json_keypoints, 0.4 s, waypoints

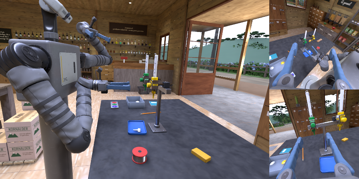R 411 66 233, 99 11 0, 11 -99 1, 90. L 210 236 518, 70 -63 -33, -63 -77 12, 124. Camera 473 -747 400, -2 97 -22, 100 3 4
{"right": {"points": [291.3, 53.3, 232.3, 404.6, 121.0, 232.5, 416.5, 11.7, 233.2]}, "left": {"points": [125.7, 311.6, 558.0, 164.3, 180.8, 526.6, 255.4, 291.0, 509.7]}}

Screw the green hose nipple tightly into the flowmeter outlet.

{"done": true}
